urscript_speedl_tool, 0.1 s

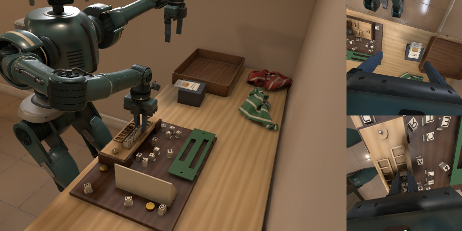R -83 626 855, 0 100 0, 92 0 -38, 17. L 23 380 1169, 0 100 0, 38 0 92, 110. Base. Camera 715, 3 55 83, 100 -6 0

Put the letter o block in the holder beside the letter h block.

speedl(in_tool([0.000, 0.000, -0.005, 0.00, 0.00, 0.00]), a=5) # right
rq_move(193) # right
speedl(in_tool([0.000, 0.000, 0.000, 0.00, 0.00, 0.00]), a=5) # left
rq_move(0) # left
set_base([0.000, 0.000, 0.00])
